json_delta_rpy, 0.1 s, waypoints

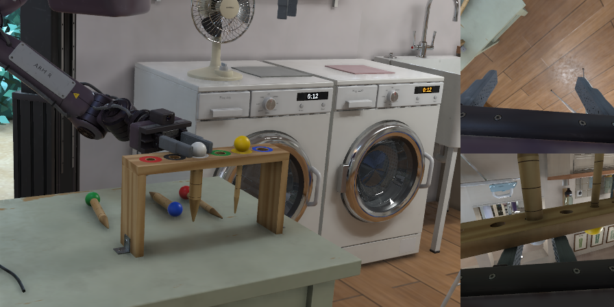R 450 -490 951, 88 -48 -5, 48 88 1, 38. L 511 -37 1170, 0 0 -100, 0 100 0, 110. Camera 793 -1623 1267, -23 94 -26, 96 26 6

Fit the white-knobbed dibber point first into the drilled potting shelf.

{"right": {"position": {"x": -14.8, "y": 7.2, "z": 15.5}, "rotation": {"roll": 0.1, "pitch": 0.1, "yaw": 0.0}, "grip": 0.35}, "left": {"position": {"x": 0.1, "y": -0.1, "z": 0.0}, "rotation": {"roll": 0.0, "pitch": -0.1, "yaw": 0.0}}}
